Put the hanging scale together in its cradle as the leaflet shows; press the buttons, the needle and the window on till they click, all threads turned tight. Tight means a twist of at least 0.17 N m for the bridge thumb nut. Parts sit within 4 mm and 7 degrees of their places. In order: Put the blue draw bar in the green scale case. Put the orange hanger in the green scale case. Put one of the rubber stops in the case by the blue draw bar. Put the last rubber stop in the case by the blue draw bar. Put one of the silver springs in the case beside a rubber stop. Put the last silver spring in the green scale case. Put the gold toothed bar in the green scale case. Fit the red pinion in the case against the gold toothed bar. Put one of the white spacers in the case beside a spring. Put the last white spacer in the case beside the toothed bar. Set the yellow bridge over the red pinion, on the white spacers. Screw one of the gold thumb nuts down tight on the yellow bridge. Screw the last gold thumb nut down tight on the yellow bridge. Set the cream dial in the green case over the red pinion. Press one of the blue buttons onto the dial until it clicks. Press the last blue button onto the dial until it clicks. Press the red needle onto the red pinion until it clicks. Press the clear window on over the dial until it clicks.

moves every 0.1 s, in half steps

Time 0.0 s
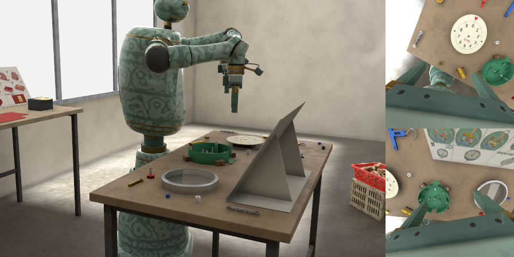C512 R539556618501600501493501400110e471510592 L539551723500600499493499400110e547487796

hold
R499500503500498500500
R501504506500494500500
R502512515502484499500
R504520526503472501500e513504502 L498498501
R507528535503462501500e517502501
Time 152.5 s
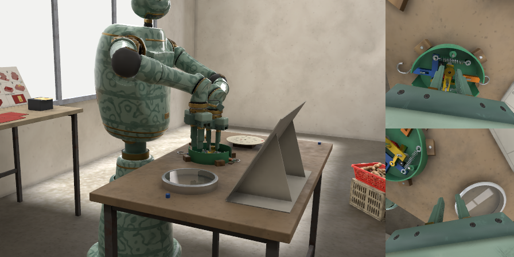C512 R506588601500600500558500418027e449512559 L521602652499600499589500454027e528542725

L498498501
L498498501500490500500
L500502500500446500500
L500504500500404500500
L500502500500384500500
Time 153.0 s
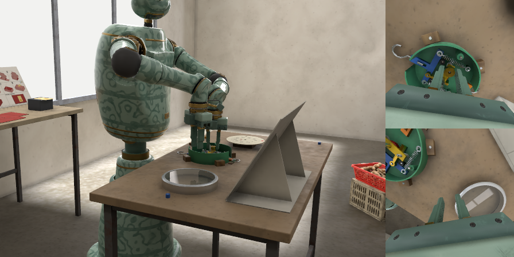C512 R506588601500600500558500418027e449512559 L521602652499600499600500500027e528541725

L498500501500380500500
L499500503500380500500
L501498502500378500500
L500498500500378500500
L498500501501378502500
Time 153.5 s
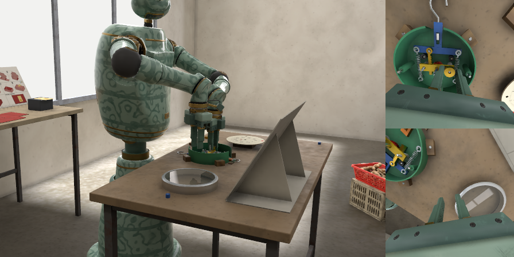C512 R506588601500600500558500418027e449512559 L521602652500600498545502590027e529539725

L498500501501380502500
L500498500500380500500
L500498500500380500500e502496499
L498500501501378502500
L498500501501378502500
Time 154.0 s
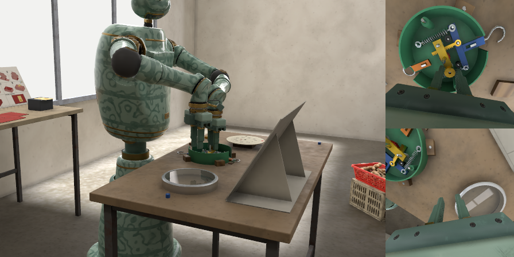C512 R506588601500600500558500418027e449512559 L521602653499600498440501580027e530537725

L500498500500380500500
L500498500500380500500
L498500501501380502500
L498500501501378502500
L500498500501378502500
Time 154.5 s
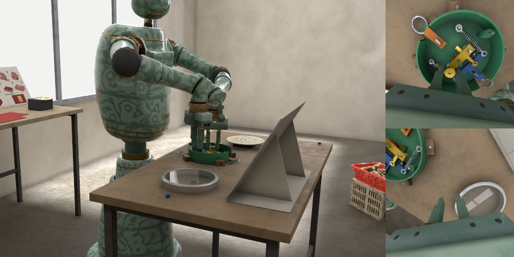C512 R506588601500600500558500418027e449512559 L521602653500600498402499482027e531534724

L500498500500380500500
L498500501500380500500
L498500501500380500500
L500498500501378502500
L500498500501378502500e502494499
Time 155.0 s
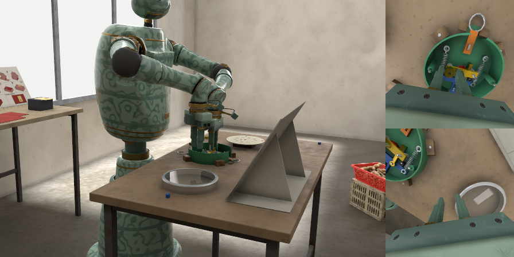C512 R506588601500600500558500418027e449512559 L521602652500600499461499408027e532530723

L500498500500378500500
L498500501500380500500
L498498501500392500500
L500500500500434500500
L500498500500476500500
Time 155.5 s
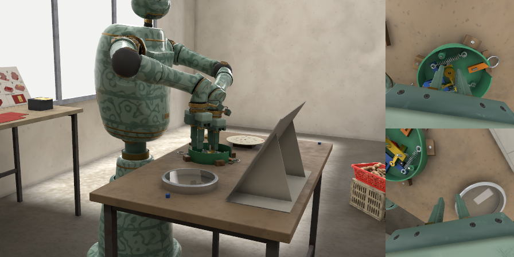C512 R506588601500600500558500418027e449512559 L521602652500600499552499415027e533528722

hold
hold
L500500500500500500491
hold
hold
hold
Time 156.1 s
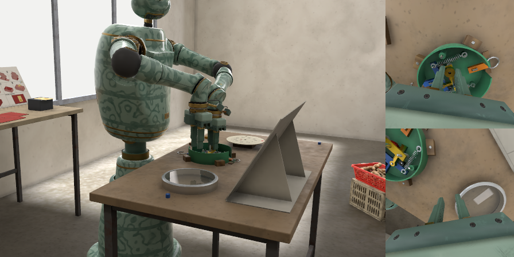C512 R506588601500600500558500418027e449512559 L521602652500600499554499416024e533528722

L500500500500512500492
L500500500498554501500
L500500500498596501500
L500500500499616498500
L500500500499622498500
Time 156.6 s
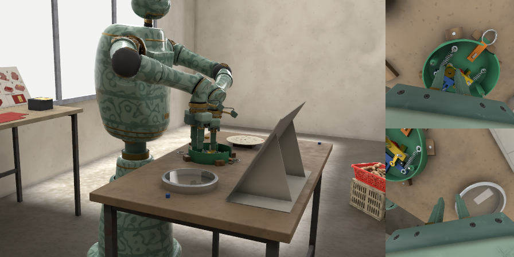C512 R506588601500600500558500418027e449512559 L521602652500600499487499401023e532530723

L500500500499622498500
L500500500499620498500
L500500500500620500500
L500500500500620500500
L500500500499620498500
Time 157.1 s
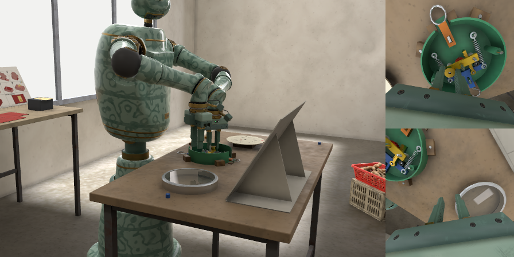C512 R506588601500600500558500418027e449512559 L521602652500600499406499467023e531533724

L500500500497622499500
L500500500500622500500
L500500500500620500500
L500500500500620500500
L500500500499620498500
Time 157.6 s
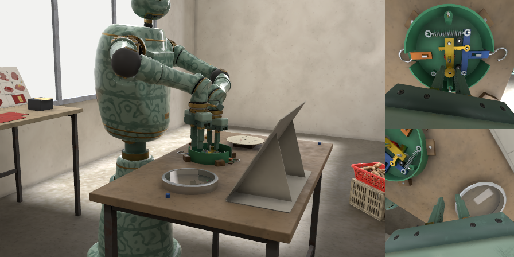C512 R506588601500600500558500418027e449512559 L521602652499600499428500570023e530536725

L500500500499620498500
L500500500499622498500
L500500500499622498500
L500502500497620499500
L500502500498620501500
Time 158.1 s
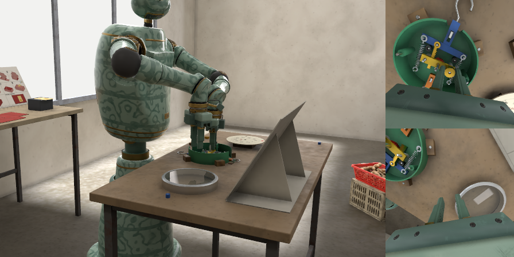C512 R506588601500600500558500418027e449512559 L521602652500600498530502595023e529539725

L500500500500620500500
L498500501499620498500
L498502501499620498500
L498502501500622500500
L498502501500622500500
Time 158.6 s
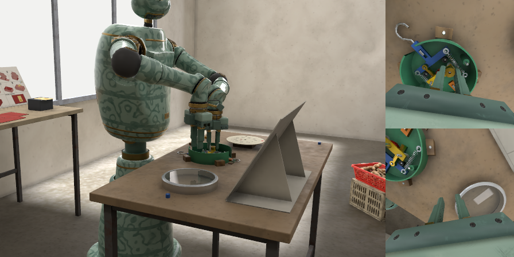C512 R506588601500600500558500418027e449512559 L521602652500600499599500516022e528541725

L498502501500622500500
L498502501500610500500
L498502501498566501500
L498502501498524501500
hold
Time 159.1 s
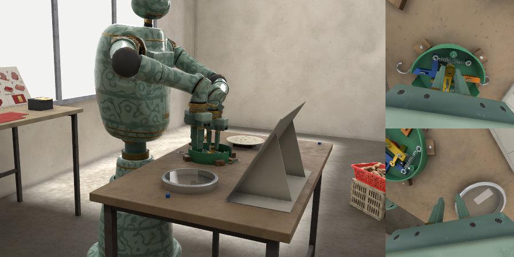C512 R506588601500600500558500418027e449512559 L521602652499600498589500455022e527542726

hold
L500500500500500500500
hold
hold
hold
L500500500500500500500
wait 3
L500500500500500500510
L500500500500500500505
hold
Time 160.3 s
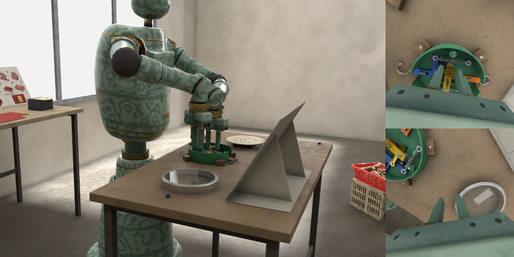C512 R506588601500600500558500418027e449512559 L521602652499600499589500454030e527542726

hold
L498498501500498500500
L498498501500462500500
L498500501500416500500
L500502500500388500500
L501500502500380500500
